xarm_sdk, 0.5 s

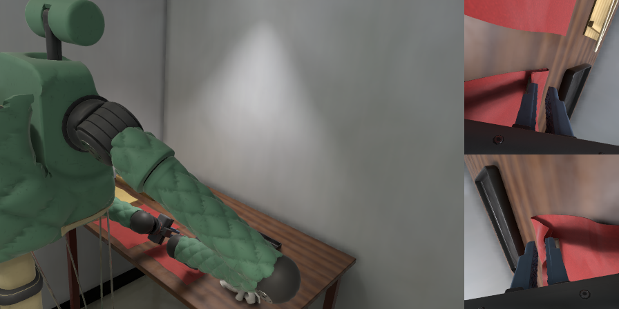R 519 -215 36, 81 1 -58, -58 0 -81, 12. L 520 -3 35, 81 1 -58, 58 1 81, 12. Base. Camera -443 -1088 957, 71 60 -35, 67 -74 9
right.set_servo_cartesian([519.1, -215.4, 35.6, -125.8, 0.2, -89.5])
right.set_gripper_position(93)
left.set_servo_cartesian([520.4, -3.3, 35.2, 125.6, 0.3, 90.6])
left.set_gripper_position(94)
base.move(0.0, 0.0, 0.0)

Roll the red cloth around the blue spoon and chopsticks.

right.set_servo_cartesian([478.7, -214.7, 53.7, -136.3, -0.1, -89.5])
right.set_gripper_position(116)
left.set_servo_cartesian([479.2, -5.9, 53.4, 136.1, 0.2, 90.6])
left.set_gripper_position(117)
base.move(0.1, 0.0, 0.0)
